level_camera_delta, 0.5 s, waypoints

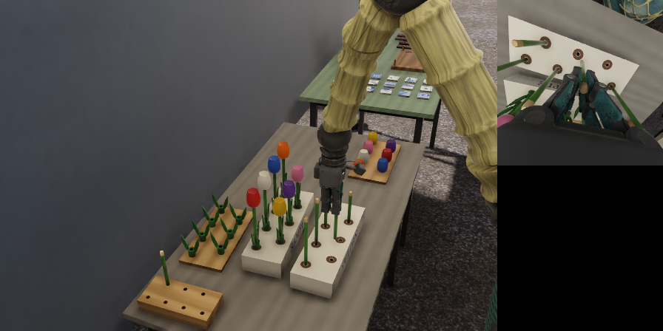R 188 855 1131, 0 100 0, -39 0 -92, 8. Base. Camera 1043, -3 53 85, 100 5 0

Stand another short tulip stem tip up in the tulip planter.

R510503506500498500492 B500500500
